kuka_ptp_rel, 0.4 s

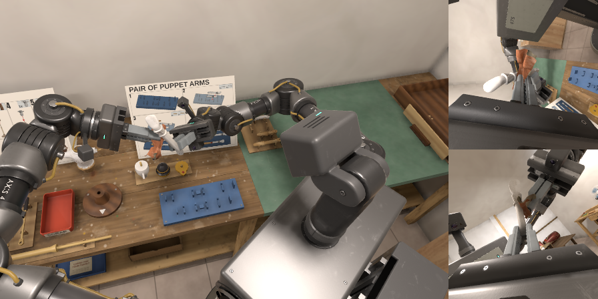R joints 71 33 -87 112 24 38 -61, 420 15 458, -32 82 48, 72 54 -43, 14. L joints 113 32 -107 90 6 79 0, 447 55 499, -66 -68 -32, 29 16 -94, 2. Torso joints 743. Base. Camera 48 292 1047, 38 -47 -80, -73 -68 5

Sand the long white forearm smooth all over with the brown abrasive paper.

R: PTP_REL {A1 0.10, A2 -0.10, A3 -0.06, A4 0.17, A5 -0.11, A6 -0.28, A7 -0.14}
R: GRIP(0.0)
L: PTP_REL {A1 0.29, A2 0.89, A3 -0.17, A4 1.09, A5 -0.13, A6 -0.19, A7 -0.24}
L: GRIP(0.0)
